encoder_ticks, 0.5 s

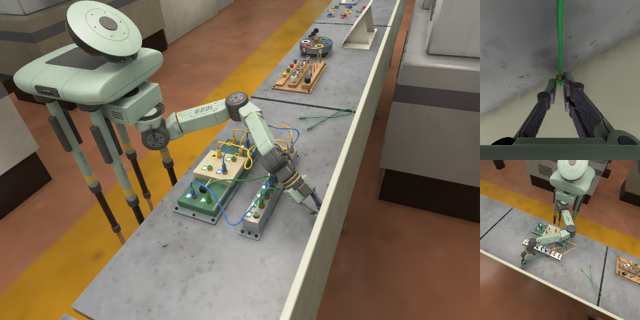R joints -39 100 93 91 117 53 150, 954 -94 45, 73 -14 -67, 44 84 31, 13. Torso joints 596. Base. Camera 1083 -825 893, -39 67 -63, 90 43 -9
1599,3187,3110,3087,3385,2650,3752,13,596,0,0,2048

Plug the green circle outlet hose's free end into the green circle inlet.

1576,3232,2966,3033,3181,2752,3714,0,596,0,0,2048
